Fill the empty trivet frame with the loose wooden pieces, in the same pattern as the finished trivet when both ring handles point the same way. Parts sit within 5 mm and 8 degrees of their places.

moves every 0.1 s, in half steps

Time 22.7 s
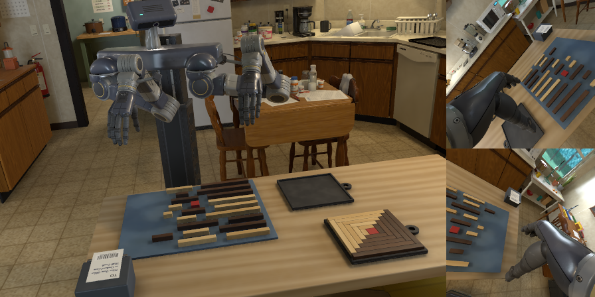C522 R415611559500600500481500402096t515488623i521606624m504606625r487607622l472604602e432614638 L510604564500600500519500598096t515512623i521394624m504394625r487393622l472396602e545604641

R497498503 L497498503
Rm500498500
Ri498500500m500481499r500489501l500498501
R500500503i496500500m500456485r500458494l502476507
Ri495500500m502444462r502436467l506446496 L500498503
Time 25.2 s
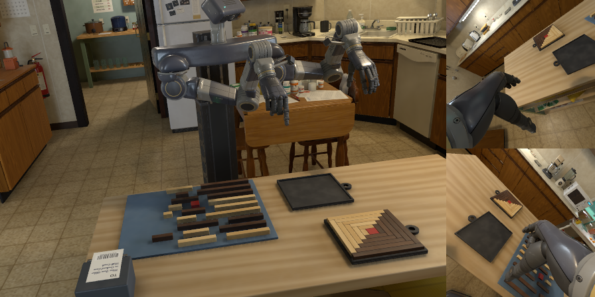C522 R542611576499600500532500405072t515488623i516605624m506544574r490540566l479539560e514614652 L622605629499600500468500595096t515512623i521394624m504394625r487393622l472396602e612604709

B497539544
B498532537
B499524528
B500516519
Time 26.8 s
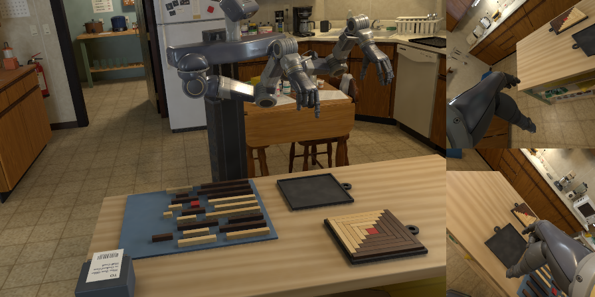C522 R563612587500600500541500409060t515496624i515597625m506544574r490540566l479539560e534614662 L641605650500600500458500591096t515512623i521394624m504394625r487393622l472396602e623604732

R445520485501508499500t500511499i500487495
R441524484501506499500t500510494i500487488
R440526485499506499500t500513486i501487483
R440528485499506499500t500512484i501490487e492524500
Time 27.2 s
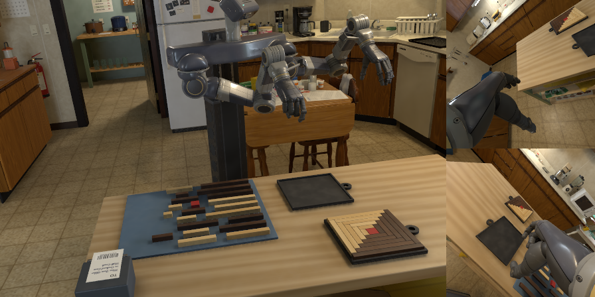C522 R551618584501600500537500407035t516511615i516579611m506544574r490540566l479539560e533620661 L641604650500600500458500591096t515512623i521394624m504394625r487393622l472396602e623604732

R441528487500506500500t501510488i502490494e493520498
R441530487500506500500t501512494i501490499e492522494
R441532484500506500500t501510498i501489500
R441532484500508500500t501511499i500495500
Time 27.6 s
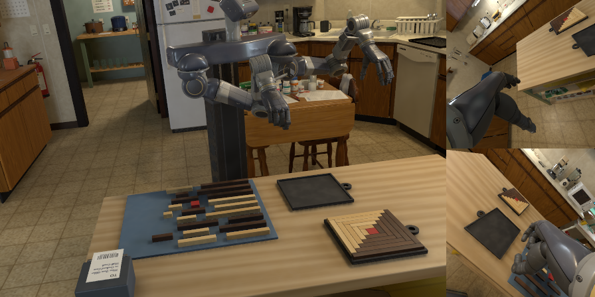C522 R538625580502600500532500405017t517524607i517567608m506544574r490540566l479539560e531625660 L641604650500600500458500591096t515512623i521394624m504394625r487393622l472396602e623604732

R441534487500508500500t500502500i500499499
R441534487501506499500t500498499i501498498m500500498r500500498l500500498
R440534485501506499500t500499500i500498500m501500500r500500501l501500500
R441536484500506500500t501502500m500500501r500500501e490522493
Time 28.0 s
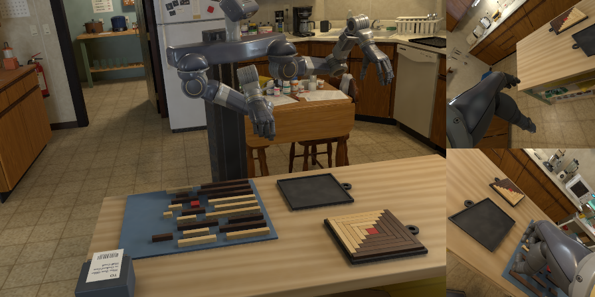C522 R526633576502600501527500404014t517525606i518565607m506544573r490540566l479539559e528631657 L641604650500600500458500591096t515512623i521394624m504394625r487393622l472396602e623604732

R443538485499506499500t501504500r500500501l500500501
R441538487499506499500t500501500i500498500
R440540485500508500500t500502499i501496499m500500497r500500497l500500498
R441540484501508499500t500500499i500499500m500500499r500500499l501500500
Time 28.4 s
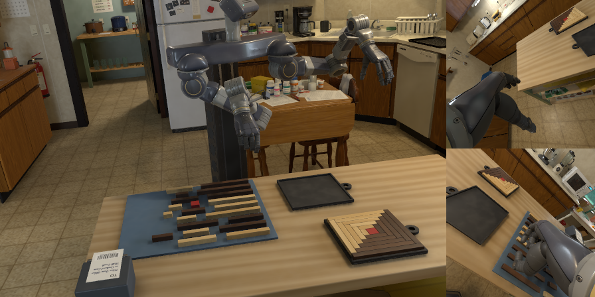C522 R513642573503600500522500402010t517528606i518563607m506543573r490540565l479539559e525636654 L641604650500600500458500591096t515512623i521394624m504394625r487393622l472396602e623604732

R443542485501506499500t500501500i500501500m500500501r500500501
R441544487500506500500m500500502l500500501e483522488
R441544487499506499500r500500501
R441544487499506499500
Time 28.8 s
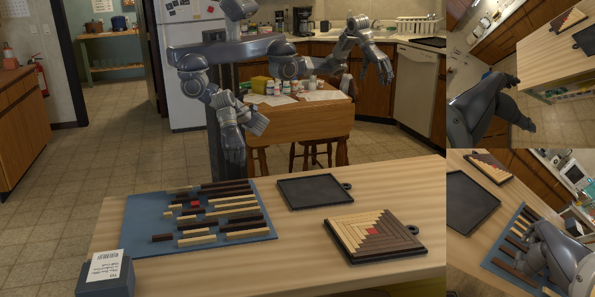C522 R501652569504600501518500402010t517529606i518565608m506543574r490540566l479539560e521642651 L641605650500600500458500591096t515512623i521394624m504394625r487393622l472396602e623604732

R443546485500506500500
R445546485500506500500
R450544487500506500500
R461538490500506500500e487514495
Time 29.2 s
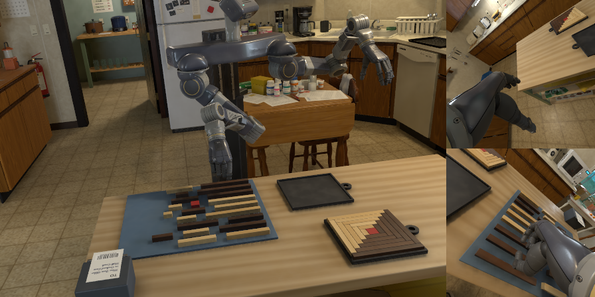C522 R491661566504600501514500401010t517529606i518565608m506543574r490540566l478539560e516647648 L641604650500600500458500591096t515512623i521394624m504394625r487393622l472396602e623604732

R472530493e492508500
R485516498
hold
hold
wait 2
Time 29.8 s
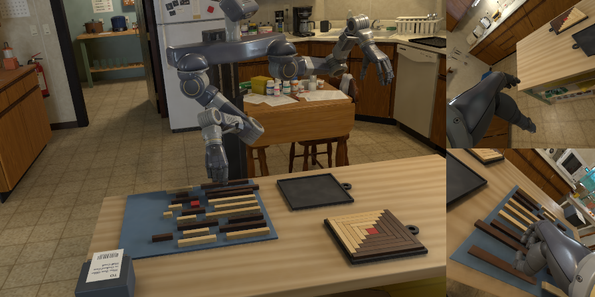C522 R487665565504600500512500401010t517529606i518565608m506543574r490540566l478539560e515648648 L641605650500600500458500591096t515512623i521394624m504394625r487393622l472396602e623604732

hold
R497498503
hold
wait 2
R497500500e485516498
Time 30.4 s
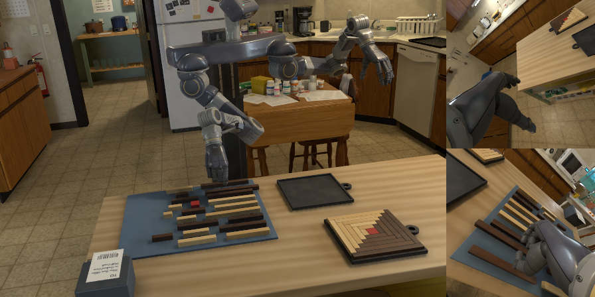C522 R487665565504600500512500401010t517529606i518565608m506543574r490540566l478539560e515648648 L641605650500600500458500591096t515512623i521394624m504394625r487393622l472396602e623604732

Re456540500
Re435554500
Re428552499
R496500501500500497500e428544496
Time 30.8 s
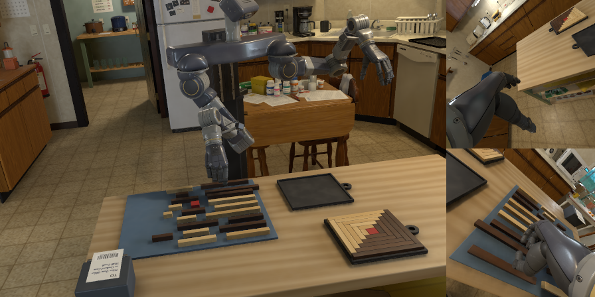C522 R487665565504600500512500401010t517529606i518565608m506543574r490540566l478539560e503659647 L640604650500600500458500591096t515512623i521394624m504394625r487393622l472396602e623604732

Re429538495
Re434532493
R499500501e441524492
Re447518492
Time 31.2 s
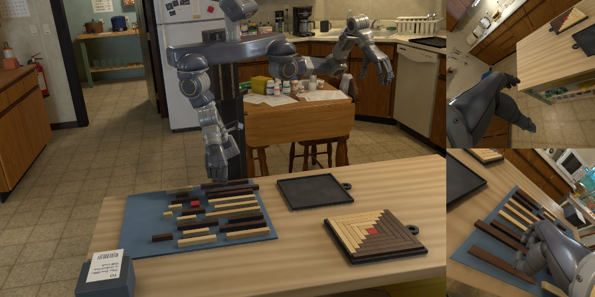C522 R487665565504600500512500401010t517529606i518565608m506543574r490540566l478539560e488666646 L641605650500600500458500591096t515512623i521394624m504394625r487393622l472396602e623604732

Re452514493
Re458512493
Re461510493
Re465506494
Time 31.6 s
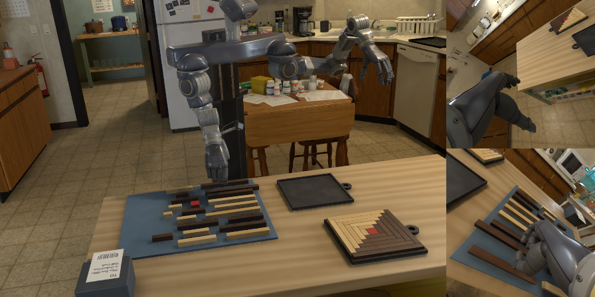C522 R487665565505600500512500401010t517529606i518565608m506543574r490540566l478539560e478668644 L641605650500600500458500591096t515512623i521394624m504394625r487393622l472396602e623604732

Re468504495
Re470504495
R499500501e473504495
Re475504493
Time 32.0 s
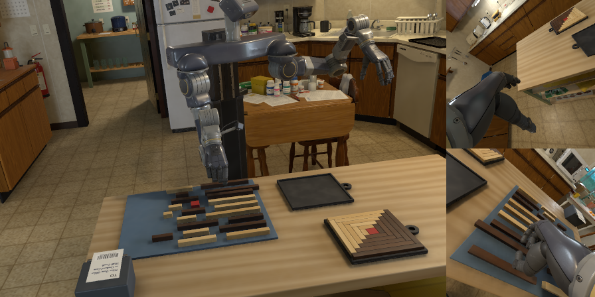C522 R487665565505600501512500401010t517529606i518565608m506543574r490540566l478539560e471669643 L641605650500600500458500591096t515512623i521394624m504394625r487393622l472396602e623604732

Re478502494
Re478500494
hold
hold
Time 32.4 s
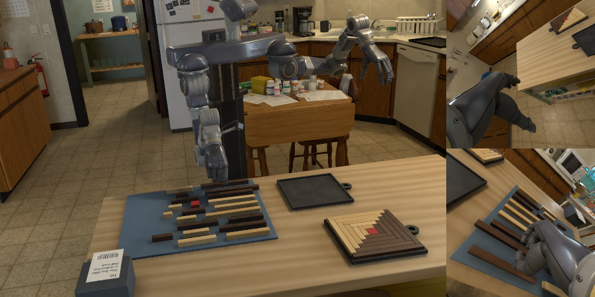C522 R487665565505600500512500401010t517529606i518565608m506543574r490540566l478539560e467670642 L641604650500600500458500591096t515512623i521394624m504394625r487393622l472396602e623604732

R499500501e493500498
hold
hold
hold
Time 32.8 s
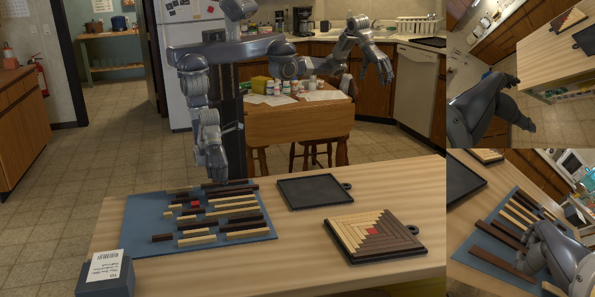C522 R487665565505600500512500401010t517529606i518565608m506543574r490540566l478539560e466670642 L641605650500600500458500591096t515512623i521394624m504394625r487393622l472396602e623604732

R513498496
R527496491500502500500
R530498488
R527502491
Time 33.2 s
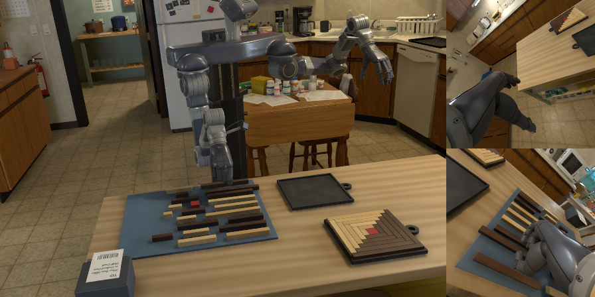C522 R492665563504600501511500401010t517529606i518565608m506543574r490540566l478539560e467669639 L641605650500600500458500591096t515512623i521394624m504394625r487393622l472396602e623604732

R516504496500500500500
L497498503
hold
hold
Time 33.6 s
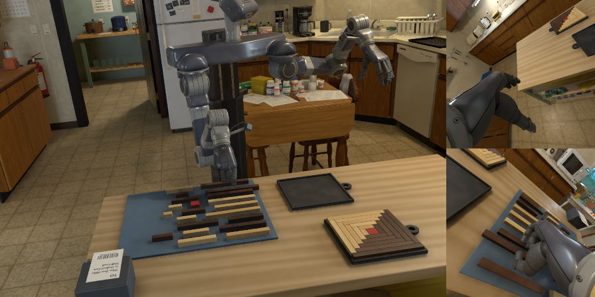C522 R494665563504600501511500401010t517529606i518565608m506543574r490540566l478539560e468669639 L641605650500600500458500591096t515512623i521394624m504394625r487393622l472396602e623604732

hold
hold
R497496503501500501500t499492501i499508500
R496496504504500502500t498487503i497517504
R496494507504500502500t497482511i498520511
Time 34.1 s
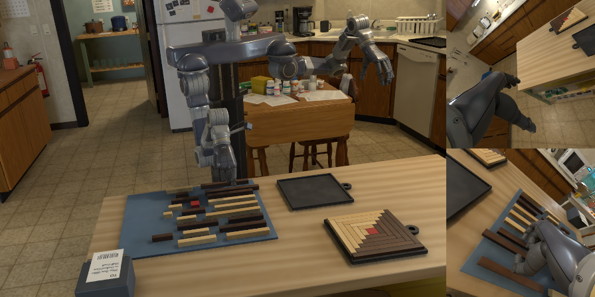C522 R494665563503600502511502401025t516520608i516576611m506543574r490540566l478539560e468669638 L641605650500600500458500591096t515512623i521394624m504394625r487393622l472396602e623604732

R495494510506500503500t497486510
R497494511507500502500i500506506
R497494511507500502500t500496503i500501502
R495496510507500502500
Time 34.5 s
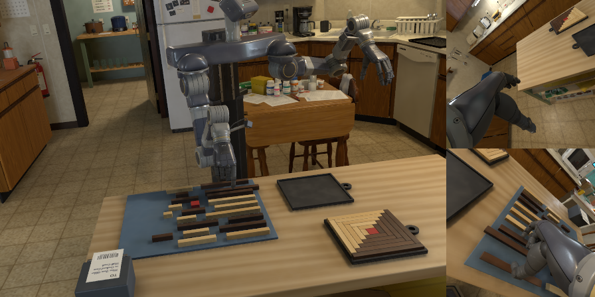C522 R494663566502600507511507401042t514508618i515586619m506543574r490540566l478539560e469668635 L641605650500600500458500591096t515512623i521394624m504394625r487393622l472396602e623604732

R495496510507500502500t501499501
R495496510507500502500
R495496510507500504500
R495498510507500504500
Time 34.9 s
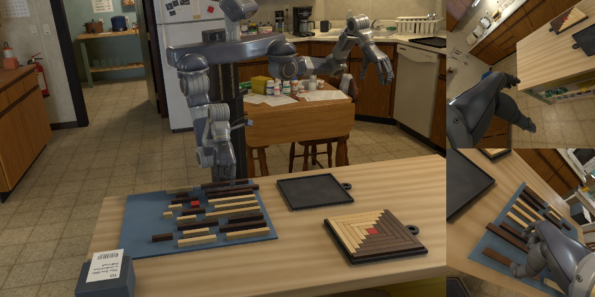C522 R493663568499599512511512401043t515507619i515586619m506543574r490540566l478539560e470667633 L641605650500600500458500591096t515512623i521394624m504394625r487393622l472396602e623604732

R497498508507500502500
R496498507
R497498506503500500500
hold
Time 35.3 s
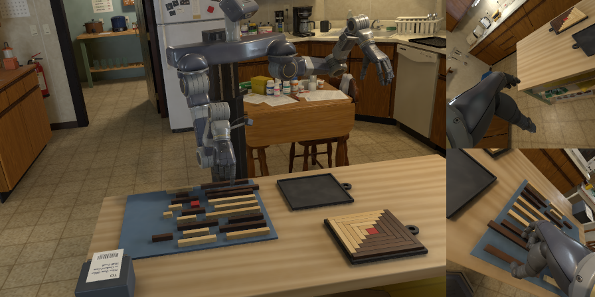C522 R493662569498599516511516402043t515507619i515586619m506543574r490540566l478539560e471667632 L641605650500600500458500591096t515512623i521394624m504394625r487393622l472396602e623604732

hold
hold
R496512501
R496520501500498500500
R496518501
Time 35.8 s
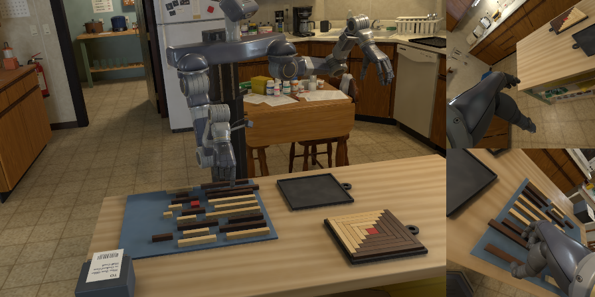C522 R493665569498599516511516402043t515507619i515586619m506543574r490540566l478539560e470668633 L641605650500600500458500591096t515512623i521394624m504394625r487393622l472396602e623604732

R497512503
R497506506
R498502510
R498500513
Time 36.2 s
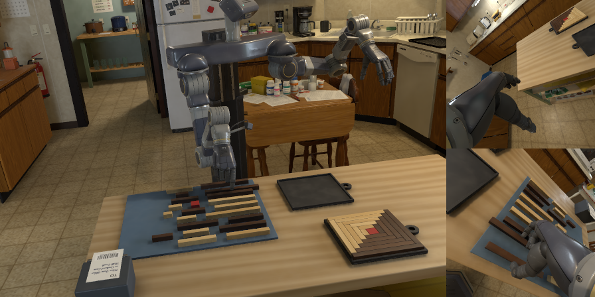C522 R492667570498599516511516402043t515507619i515587619m506543574r490540566l478539560e469668636 L641605650500600500458500591096t515512623i521394624m504394625r487393622l472396602e623604732

R495500513
R495500513
R497500511
hold
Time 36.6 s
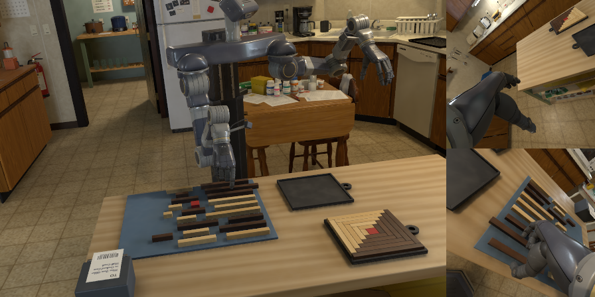C522 R492666573498599516511516402043t515507619i515587619m506543574r490540566l478539560e468669637 L641605650500600500458500591096t515512623i521394624m504394625r487393622l472396602e623604732

hold
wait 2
R497496500
R499490499t500502497i500495494
R499484496t501511488i501488488
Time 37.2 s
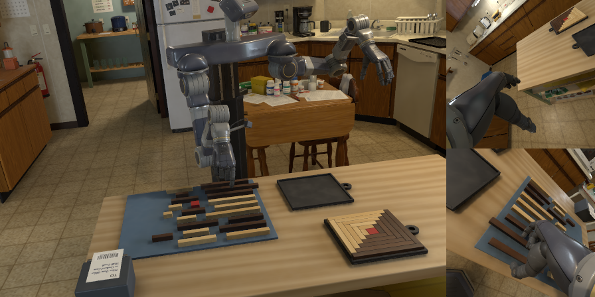C522 R492666573498599516511516402041t515508618i515585618m506543574r490540566l478539560e469668636 L641605650500600500458500591096t515512623i521394624m504394625r487393622l472396602e623604732

R499480490497500500500t501512488i501489489
R499488484492500497500t501510491i501491494
R504500480483500494500t501508497i501494499
R504510480479502492500t502510500i501495500
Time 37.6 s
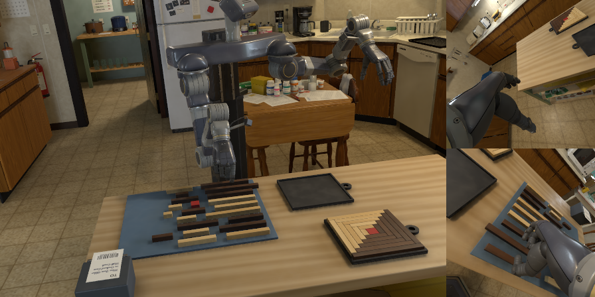C522 R493663569500600509512509401022t516521606i517572608m506543574r490540566l478539560e469668636 L641605650500600500458500591096t515512623i521394624m504394625r487393622l472396602e623604732

R502512482482500492500i501495500
R499508490489500494500t501505500i501495500
Rt499495499i500497499m500500499r500500499
Rt499496500i500498500m500501500r500500499
